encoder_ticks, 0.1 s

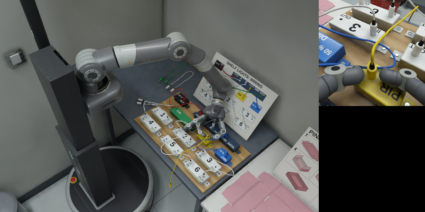R joints 24 80 -5 66 -71 94 -149, 428 -415 879, -74 -45 -51, -52 86 -1, 19, tips 0 -22 158, 30 125 157, 0 20 160, -30 121 159. Torso joints 907. Base. Camera -321 -952 2187, 40 50 -76, 78 -63 0
2319,2957,1990,2799,1238,3116,356,19,0,-22,158,30,125,157,0,20,160,-30,121,159,907,0,0,2048

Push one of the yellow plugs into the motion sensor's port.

2322,2932,2001,2821,1224,3128,354,22,0,-24,158,30,125,156,0,21,160,-30,128,153,907,0,0,2048
